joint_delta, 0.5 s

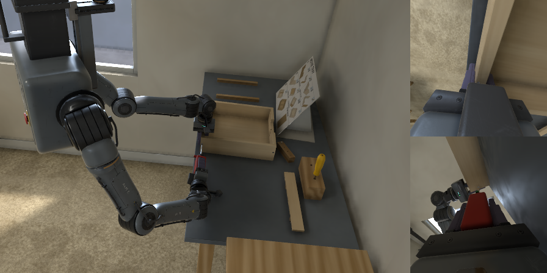R joints 13 15 -27 63 -40 26 -79, 523 -15 55, 49 87 -4, -17 5 -98, 46. L joints 38 -7 -8 48 11 -86 58, 623 153 32, 0 0 -100, 85 -52 0, 19. Torso joints 502. Base. Camera -126 -1116 1192, 41 68 -61, 88 -46 8

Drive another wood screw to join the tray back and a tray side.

R508481499493513481506490 L489495492516504499504481 B500500500
